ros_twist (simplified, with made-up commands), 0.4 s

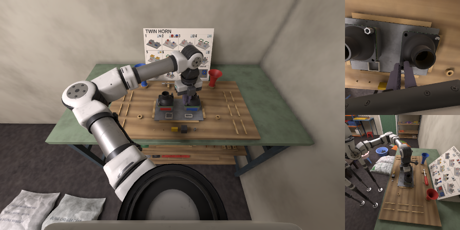R 688 -68 959, 0 0 -100, 32 -95 0, 9. Base. Head 0 52. Camera 245 0 1423, 61 0 -79, 0 -100 0

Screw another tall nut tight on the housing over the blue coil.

twist: {linear: {x: 0.000, y: 0.000, z: 0.000}, angular: {x: 0.01, y: 0.00, z: -2.12}}
gripper: {position: 0.006}
cmd_vel: {linear: {x: 0.000, y: 0.000}, angular: {z: 0.000}}
head: {pan: 0.00, tilt: 0.00}
